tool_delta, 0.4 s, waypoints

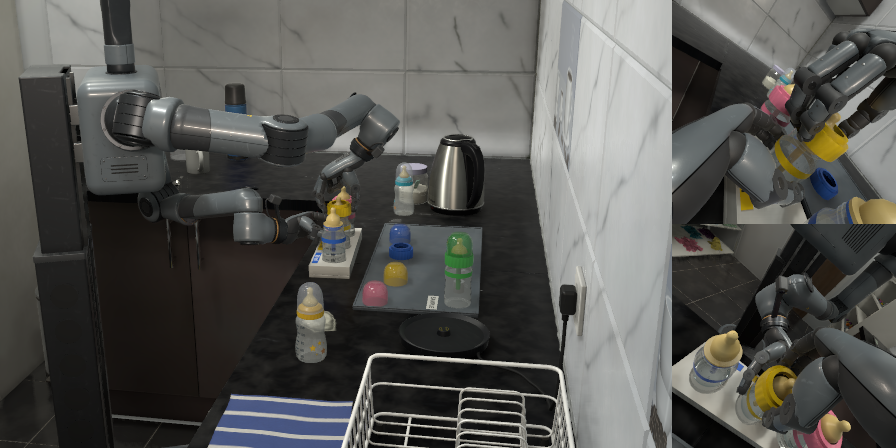R -4 596 1913, 0 100 0, -100 0 8, 49, tips 16 8 124, 26 75 125, 6 73 124, -14 43 56. L -3 662 1917, 95 26 -15, -16 0 -99, 49, tips 16 -11 124, 26 -77 124, 6 -78 124, -14 -43 57. Base. Camera 727, 0 32 95, 100 1 0

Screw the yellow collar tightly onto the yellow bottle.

R494501500500500500485t502526496i499487498m500489497r500500500 L500500500500500500485t501475496i499512498m500512497r500501500 B500500500
